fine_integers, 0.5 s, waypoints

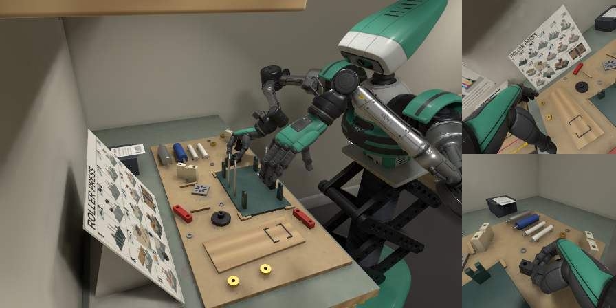R 515 -205 840, 49 25 -84, 45 -89 0, 12, tips 15 32 124, 23 59 125, 6 59 125, -10 40 61, -21 40 55. L 558 237 1041, 0 0 -100, -100 0 0, 96, tips 15 12 123, 21 -106 124, 4 -106 125, -12 -107 122, -28 -104 102. Base. Camera 898 767 1415, -31 -82 -47, -94 35 1
51512,-20499,83982,-28089,-6705,-8368,1244,1497,3170,12364,2296,5940,12543,564,5888,12496,-967,3999,6052,-2071,3955,5505,55808,23661,104059,22213,-22200,-9,9600,1513,1202,12308,2107,-10567,12423,402,-10621,12530,-1249,-10690,12154,-2809,-10443,10218,0,0,0

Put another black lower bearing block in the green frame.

52198,-18940,87542,-27533,-7955,-8176,0,1769,5485,11490,2122,4750,12124,523,4714,11970,-969,4053,5778,-2098,4011,5216,55826,23648,104027,22214,-22201,-7,9600,1513,1202,12308,2107,-10567,12423,402,-10621,12530,-1249,-10690,12154,-2809,-10443,10218,18,-10,2
